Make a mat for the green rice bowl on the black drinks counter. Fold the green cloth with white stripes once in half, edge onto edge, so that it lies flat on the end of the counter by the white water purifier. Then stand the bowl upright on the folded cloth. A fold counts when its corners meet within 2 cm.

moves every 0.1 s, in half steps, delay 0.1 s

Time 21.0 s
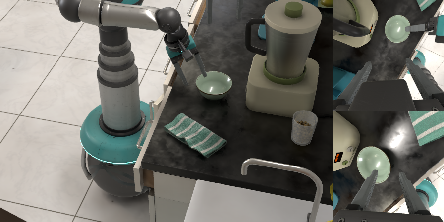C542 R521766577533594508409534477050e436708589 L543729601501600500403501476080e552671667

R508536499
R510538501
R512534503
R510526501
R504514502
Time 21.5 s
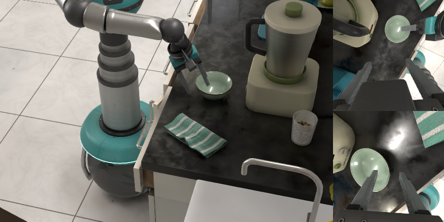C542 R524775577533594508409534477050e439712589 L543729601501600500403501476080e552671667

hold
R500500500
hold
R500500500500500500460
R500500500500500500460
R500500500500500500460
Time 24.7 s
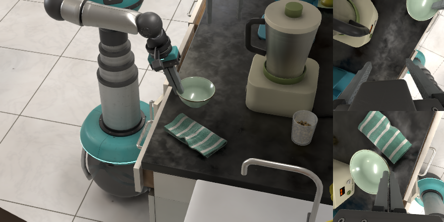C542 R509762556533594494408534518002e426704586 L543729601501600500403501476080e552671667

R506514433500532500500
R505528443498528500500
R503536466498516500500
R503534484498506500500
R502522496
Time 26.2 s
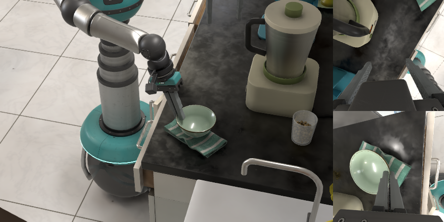C542 R509771539531594485416534542002e437712589 L543729601501600500403501476080e552671667

R500510500
R500510500
R500512500
R500512500
R500512500
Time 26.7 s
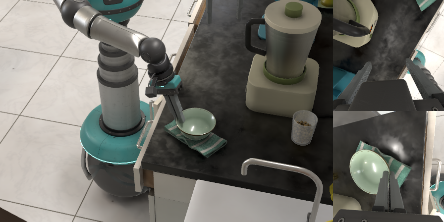C542 R509774539531594485416534542002e437713589 L543729601501600500403501476080e552671667

R500498500
hold
hold
hold
hold
hold
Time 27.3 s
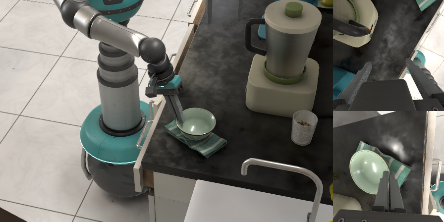C542 R509774539531594485416534542002e437713589 L543729601501600500403501476080e552671667

R500502500500500502528
hold
hold
hold
hold
hold
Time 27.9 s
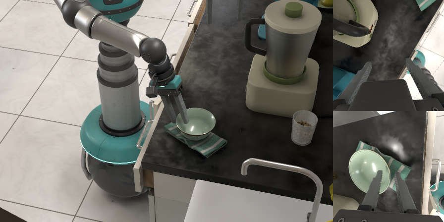C542 R509774539530594485416534542030e437713589 L543729601501600500403501476080e552671667

R498492502
R492476505
R484458505500500500540
R483446508500500500540
R479436508500500500540
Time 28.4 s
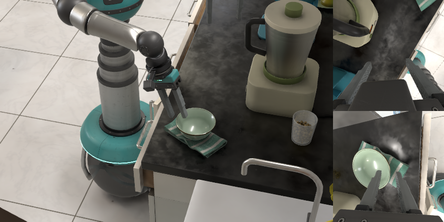C542 R507768540530594485416534542037e434710588 L543729601501600500403501476080e552671667

R477426508500500500538
R477426508
R482442506502500500500
R488462503
hold
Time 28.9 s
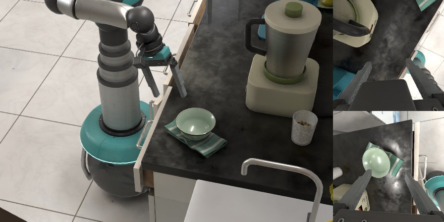C542 R502751542530594485416534542080e427700587 L543729601501600500403501476080e552671667

R498496500
hold
R500500500
hold
hold
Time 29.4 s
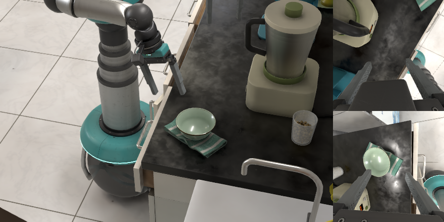C542 R502749542530594485416534542080e426699587 L543729601501600500403501476080e552671667

hold
hold
hold
hold
hold
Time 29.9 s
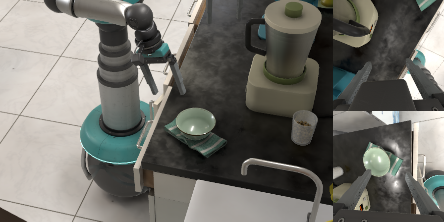C542 R502749542530594485416534542080e427699587 L543729601501600500403501476080e552671667

done
